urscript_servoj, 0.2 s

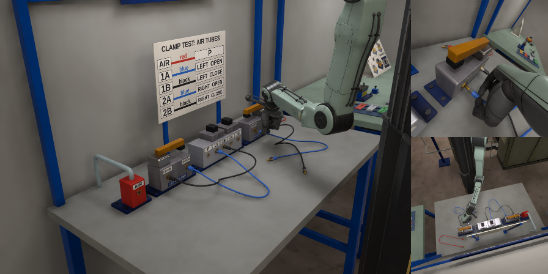R joints 61 3 93 -21 -70 56, 290 -475 51, 18 1 -98, -36 -93 -7, 0, tips 22 43 130, 25 65 131, 8 54 75, -13 52 66. Torso joints 829. Base. Camera 407 1104 689, 9 -92 -38, -100 -8 -2
servoj([1.0671, 0.0606, 1.6312, -0.3636, -1.2203, 0.9814])
rq_move(255)
set_thumb([0.022, 0.043, 0.130])
set_index([0.025, 0.065, 0.131])
set_middle([0.008, 0.054, 0.075])
set_ring([-0.013, 0.052, 0.066])
set_torso([0.829])
set_base([0.000, 0.000, 0.0000])

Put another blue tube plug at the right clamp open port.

servoj([1.0577, 0.0716, 1.6140, -0.3729, -1.2088, 0.9868])
set_thumb([0.023, 0.052, 0.125])
set_index([0.026, 0.057, 0.127])
set_ring([-0.014, 0.052, 0.066])
set_base([0.000, 0.000, 0.0001])
